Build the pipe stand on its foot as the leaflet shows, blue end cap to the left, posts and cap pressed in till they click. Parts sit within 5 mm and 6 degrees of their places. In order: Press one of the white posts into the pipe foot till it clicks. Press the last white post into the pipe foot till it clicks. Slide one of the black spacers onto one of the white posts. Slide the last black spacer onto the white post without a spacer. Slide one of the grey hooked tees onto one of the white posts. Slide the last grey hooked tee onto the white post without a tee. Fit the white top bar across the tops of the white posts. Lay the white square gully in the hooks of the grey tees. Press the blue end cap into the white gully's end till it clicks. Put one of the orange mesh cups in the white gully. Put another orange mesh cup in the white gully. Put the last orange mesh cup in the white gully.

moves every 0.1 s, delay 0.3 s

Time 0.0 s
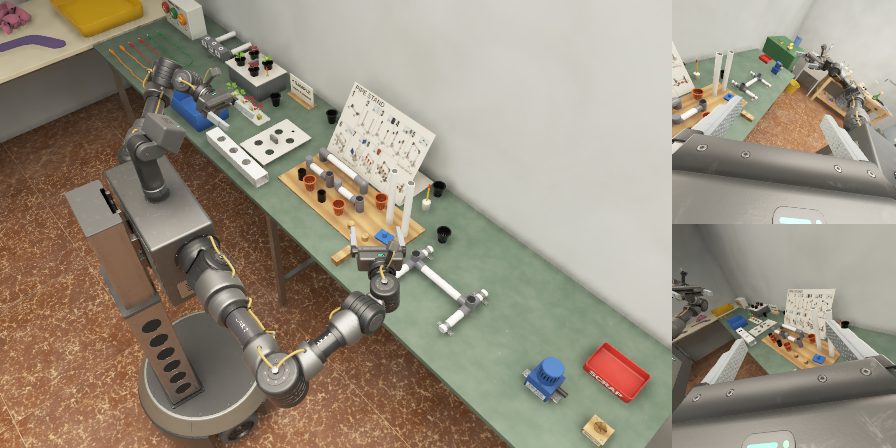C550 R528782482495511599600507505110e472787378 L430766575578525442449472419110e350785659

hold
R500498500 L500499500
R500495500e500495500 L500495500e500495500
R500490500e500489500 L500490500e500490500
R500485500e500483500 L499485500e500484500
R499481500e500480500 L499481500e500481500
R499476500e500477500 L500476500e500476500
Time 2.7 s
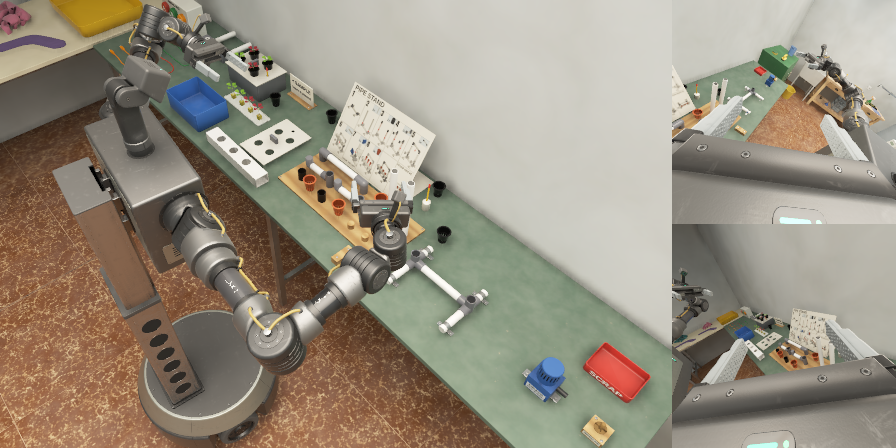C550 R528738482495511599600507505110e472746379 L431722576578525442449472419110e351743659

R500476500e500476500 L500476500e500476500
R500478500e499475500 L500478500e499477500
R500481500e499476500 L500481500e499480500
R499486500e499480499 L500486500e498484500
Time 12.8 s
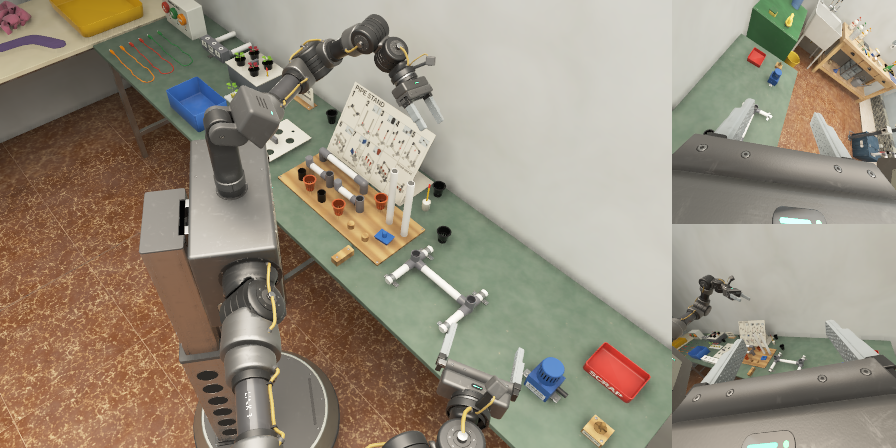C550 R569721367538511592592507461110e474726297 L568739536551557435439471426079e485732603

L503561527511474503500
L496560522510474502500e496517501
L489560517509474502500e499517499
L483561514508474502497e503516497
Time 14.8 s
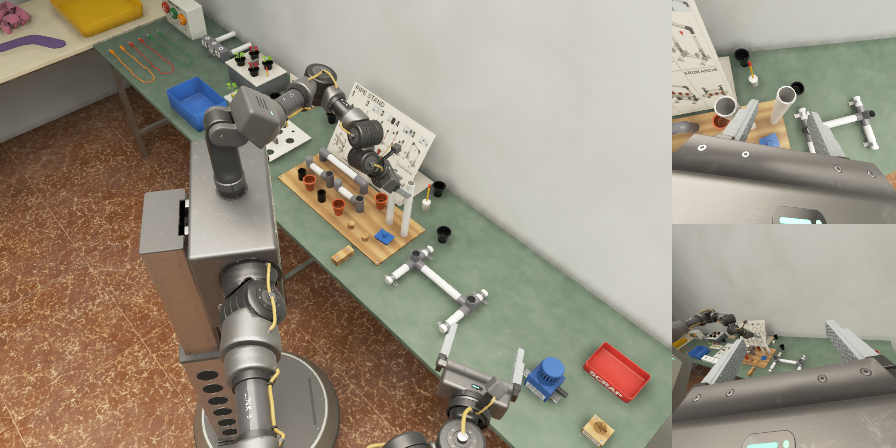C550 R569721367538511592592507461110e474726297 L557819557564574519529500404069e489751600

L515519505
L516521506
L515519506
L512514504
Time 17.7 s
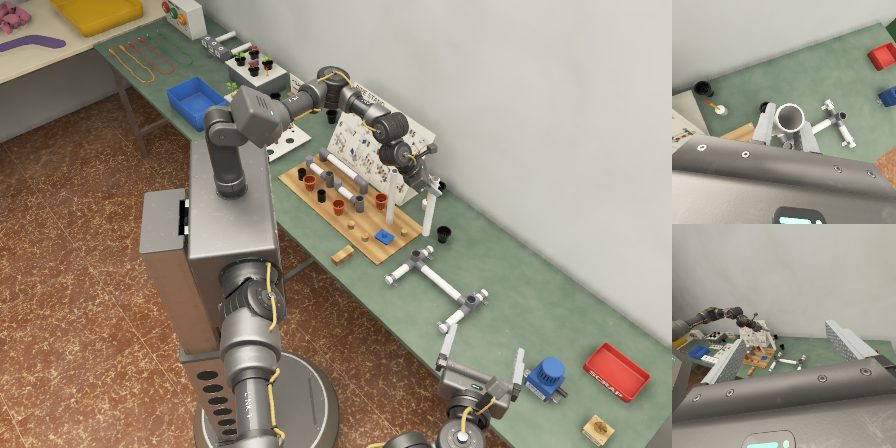C550 R569721367538511592592507461110e474726297 L586809539568574497497499400025e503748590

L531495437500526500500
L528499435501524501500
L524503436501521501500
L518508439501516501500
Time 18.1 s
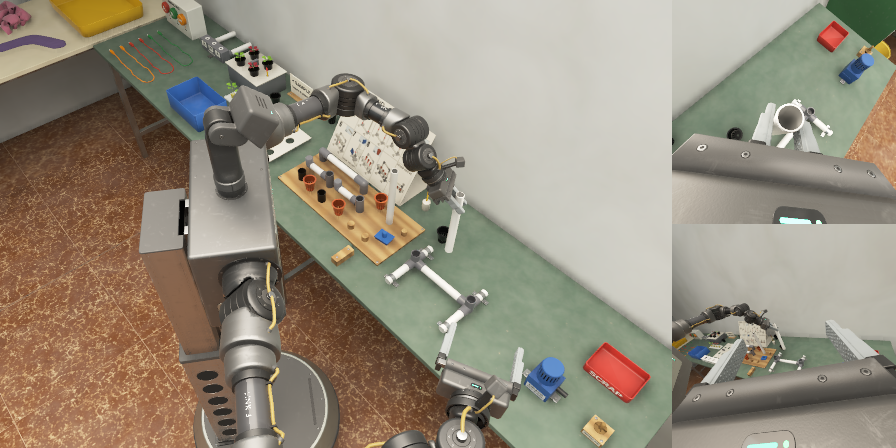C550 R569721367538511592592507461110e474726297 L598805519564573475464499407025e512748581

L514511444501513500500
L509516459501508500500
L505519474500504500500
L502517489
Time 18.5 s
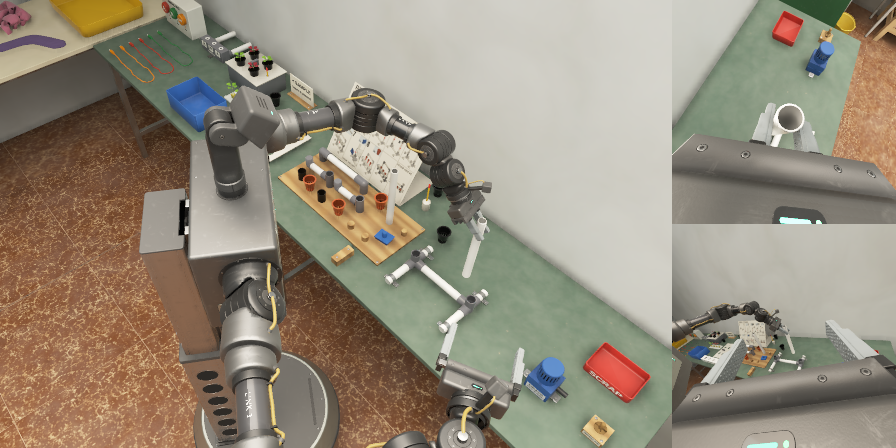C550 R569721367538511592592507461110e474726297 L608806492552574458438500422025e525747561

L500513497
L499507501
hold
hold
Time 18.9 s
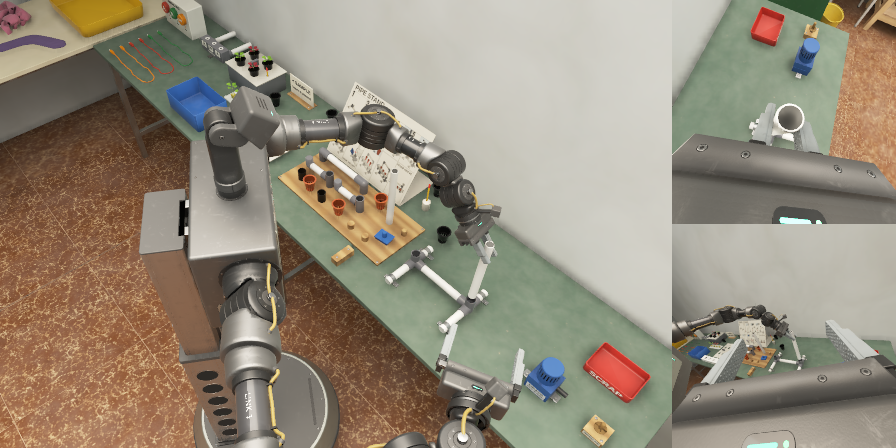C550 R569721367538511592592507461110e474726297 L611813480549575454432500427025e529751550

L500500500
hold
L500502501
L500505501
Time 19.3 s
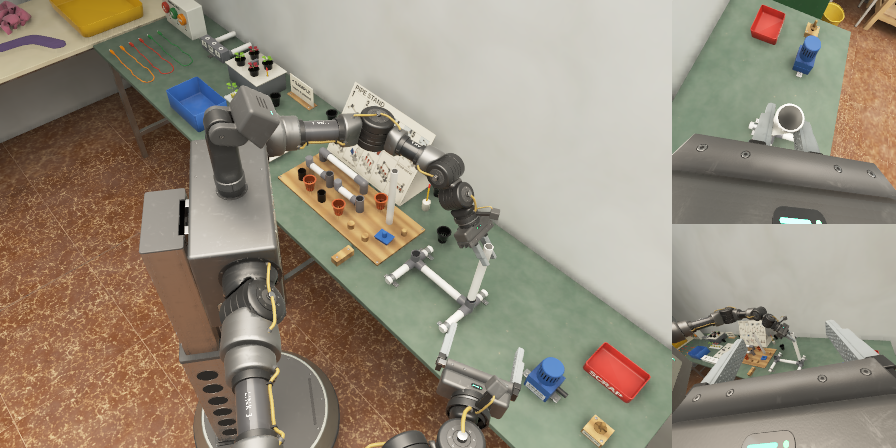C550 R569721367538511592592507461110e474726297 L611815480549574454432500427025e529752549

L500508500
L500509500
L500508500
hold
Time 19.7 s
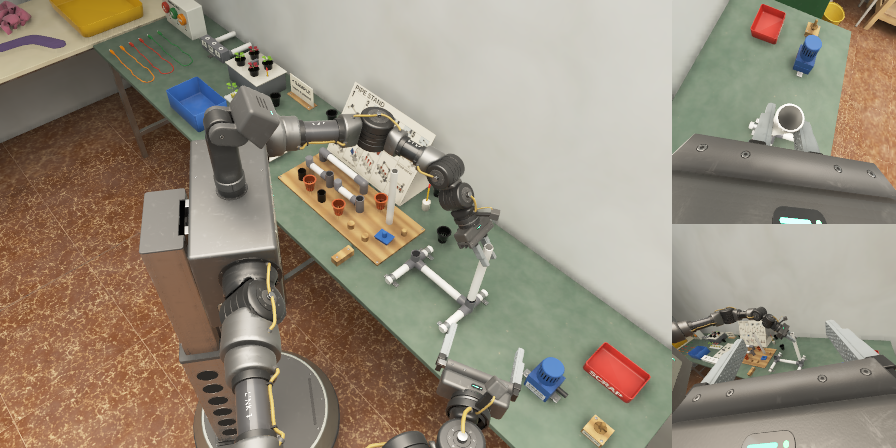C550 R569721367538511592592507461110e474726297 L611816480549575454432500427025e529753549

hold
hold
hold
hold
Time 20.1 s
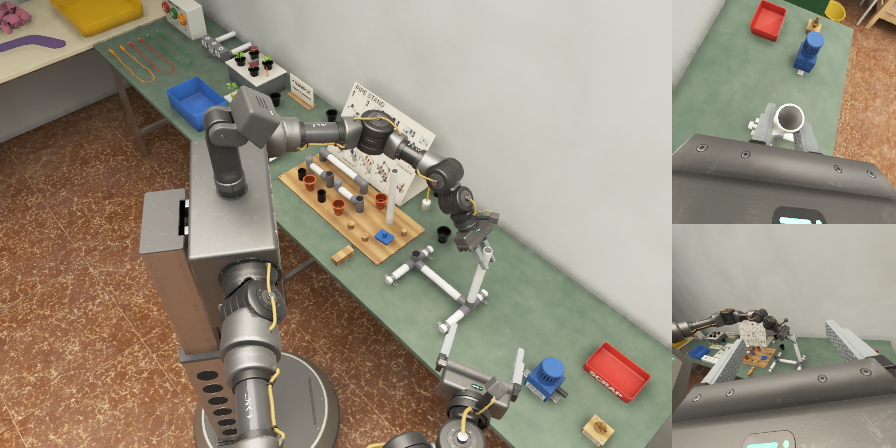C550 R569721367538511592592507461110e474726297 L611819480549575455432500427025e529754549

L500506500
L499513500
L499517500
L500517501
L500516501
L499522501
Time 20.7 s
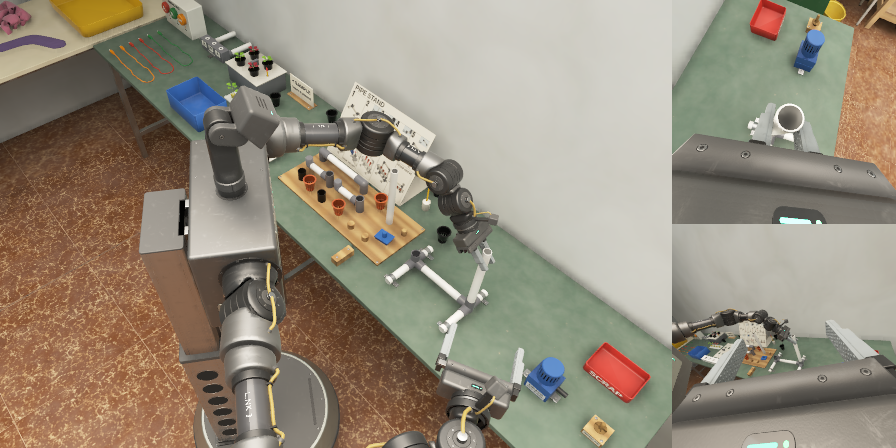C550 R569721367538511592592507461110e474726297 L611822480549574455432500427025e529756548

L499523501
hold
hold
L500512500
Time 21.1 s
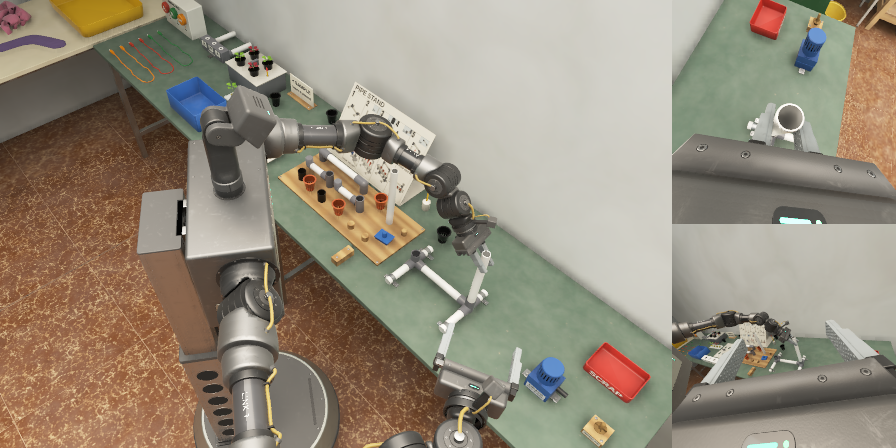C550 R567720367538510592592506461110e474725297 L611824480550573454432501427025e528758547

L499503500501500502517
L499501500
L499500500
hold
